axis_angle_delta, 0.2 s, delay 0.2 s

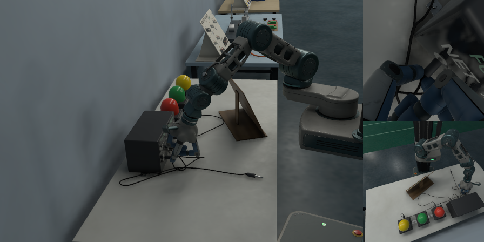R 568 379 50, 36 15 -92, 36 -93 -1, 0, tips 0 -12 158, -24 0 99, 0 8 152, -21 0 125. Base. Camera -118 1488 833, 45 -78 -44, -88 -47 -6

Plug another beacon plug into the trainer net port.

position: 2.0 -0.6 0.4; rotation: 0.50 -0.69 -0.52 2.0; gripper: 0.0; thumb: 0.0 2.2 -1.4; index: 0.0 0.0 0.0; middle: 0.0 -1.4 -0.8; ring: 0.1 0.0 0.0
base: 0.0 0.0 0.1
